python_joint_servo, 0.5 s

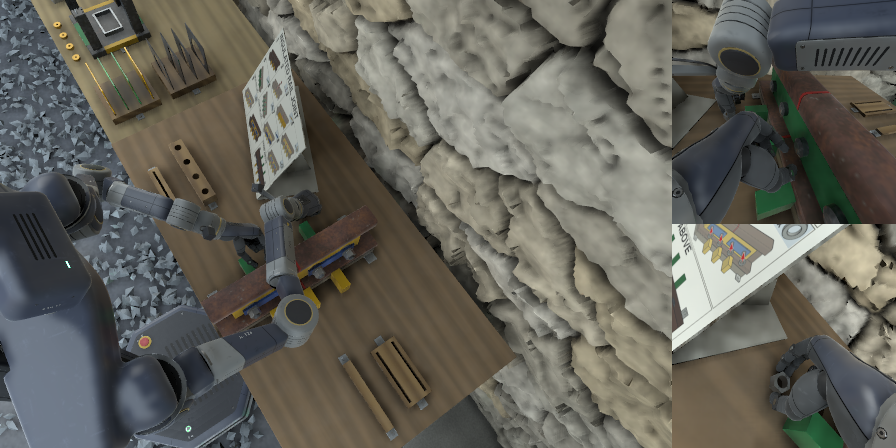R joints -4 72 -94 58 44 -55 61, 587 107 15, 0 0 -100, 96 28 0, 30, tips 15 24 124, 23 69 125, 6 69 125, -10 40 66, -22 39 59. L joints 75 43 -115 123 25 -45 75, 395 16 91, 0 -71 -71, -100 0 0, 9, tips 15 -30 124, 15 -65 126, 6 -43 74, -10 -40 66, -21 -39 60. Torso joints 559. Base. Camera 276 -395 1286, 27 30 -91, 83 -55 7
right.servo_j([-0.063, 1.249, -1.636, 1.004, 0.762, -0.952, 1.062])
right.gripper.move(0.030)
right.move_thumb(0.015, 0.024, 0.124)
right.move_index(0.023, 0.069, 0.125)
right.move_middle(0.006, 0.069, 0.125)
right.move_ring(-0.010, 0.040, 0.066)
right.move_little(-0.022, 0.039, 0.059)
left.servo_j([1.312, 0.745, -2.002, 2.141, 0.441, -0.778, 1.303])
left.gripper.move(0.009)
left.move_thumb(0.015, -0.030, 0.124)
left.move_index(0.015, -0.065, 0.126)
left.move_middle(0.006, -0.043, 0.074)
left.move_ring(-0.010, -0.040, 0.066)
left.move_little(-0.021, -0.039, 0.060)
torso.move(0.559)
base.move(0.000, 0.000, 0.000)

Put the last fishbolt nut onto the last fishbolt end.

right.servo_j([-0.062, 1.248, -1.637, 1.005, 0.762, -0.951, 1.062])
right.gripper.move(0.022)
right.move_thumb(0.015, 0.027, 0.124)
right.move_index(0.024, 0.062, 0.125)
right.move_middle(0.006, 0.064, 0.125)
left.move_thumb(0.015, -0.030, 0.125)
left.move_middle(0.006, -0.043, 0.075)
left.move_little(-0.021, -0.038, 0.059)
